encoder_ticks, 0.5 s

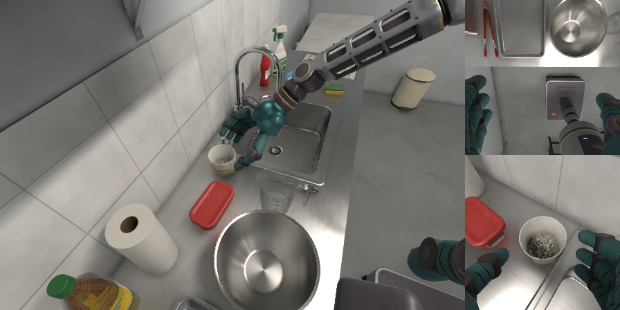R joints 13 72 3 55 34 24 8, 1061 -170 104, 56 42 -71, 58 -81 -1, 129, tips 0 -80 232, 37 78 234, 0 78 234, -37 78 234. L joints -4 19 -8 95 -19 66 95, 658 317 457, 0 0 -100, 0 -100 0, 202, tips 0 120 232, 37 -117 234, 0 -117 234, -37 -117 234. Torso joints 292. Camera 797 333 704, 32 -58 -75, -91 -42 -7
2195,2871,2079,2671,2433,2322,2136,129,0,-80,232,37,78,234,0,78,234,-37,78,234,2000,2268,1962,3124,1829,2800,3128,202,0,120,232,37,-117,234,0,-117,234,-37,-117,234,292

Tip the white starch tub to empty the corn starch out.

2168,2978,2048,2516,2426,2355,2183,119,0,-75,232,37,71,234,0,72,234,-37,72,234,2000,2267,1962,3125,1830,2801,3128,202,0,120,232,37,-117,234,0,-117,234,-37,-117,234,292
